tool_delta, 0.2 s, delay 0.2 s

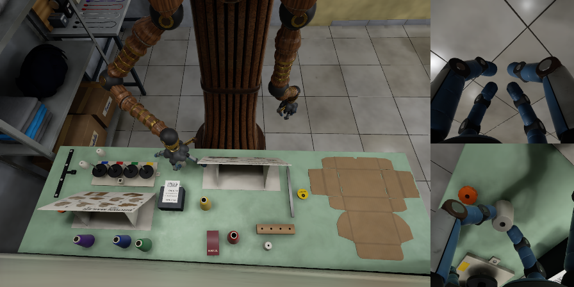R -252 1170 504, 0 100 0, -23 0 -97, 31, tips 0 -26 179, 138 0 164, 0 25 179, -144 0 160. L 487 1550 1059, 0 100 0, -100 0 6, 30, tips 0 24 178, 25 0 179, 0 -25 179, -25 0 179. Base. Camera 1975, -4 89 46, 100 5 0

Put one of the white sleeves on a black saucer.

R499500499500500500485t500504498i504500497m500494497r501500501 L500500500500500500501t500501500i500500500r500500500 B500500500
